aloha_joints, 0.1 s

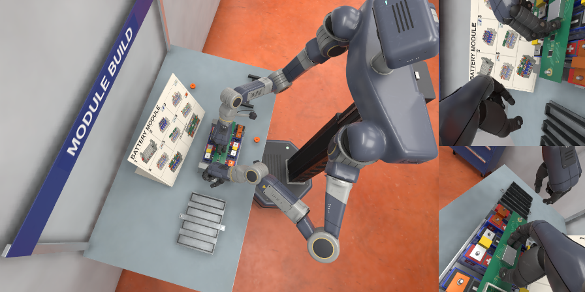R joints -7 27 -27 84 36 -79 -39, 444 74 130, 0 0 -100, 24 97 0, 44, tips 15 17 125, 24 76 125, 6 76 125, -10 41 64, -21 39 59. L joints 74 67 -110 113 20 -47 6, 501 258 182, 43 42 -80, -70 71 0, 13, tips 16 -27 125, 15 -66 125, 6 -43 74, -10 -40 66, -21 -39 60. Torso joints 730. Base. Camera 510 481 1244, -4 -33 -94, -100 -3 5
[1.286, 1.161, -1.912, 1.964, 0.347, -0.817, 0.103, 0.13, 0.016, -0.027, 0.125, 0.015, -0.066, 0.125, 0.006, -0.043, 0.074, -0.010, -0.040, 0.066, -0.021, -0.039, 0.060, -0.119, 0.478, -0.467, 1.462, 0.632, -1.387, -0.686, 0.46, 0.015, 0.017, 0.125, 0.024, 0.076, 0.125, 0.006, 0.076, 0.125, -0.010, 0.041, 0.064, -0.021, 0.039, 0.059, 0.730, 0.000, 0.000, 0.000]

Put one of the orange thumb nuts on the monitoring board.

[1.286, 1.161, -1.912, 1.964, 0.347, -0.817, 0.103, 0.14, 0.015, -0.027, 0.125, 0.015, -0.066, 0.125, 0.006, -0.043, 0.074, -0.010, -0.040, 0.066, -0.021, -0.039, 0.060, -0.119, 0.486, -0.466, 1.471, 0.634, -1.401, -0.677, 0.44, 0.015, 0.018, 0.125, 0.024, 0.076, 0.125, 0.006, 0.075, 0.125, -0.010, 0.040, 0.065, -0.021, 0.039, 0.060, 0.730, 0.000, 0.000, 0.000]
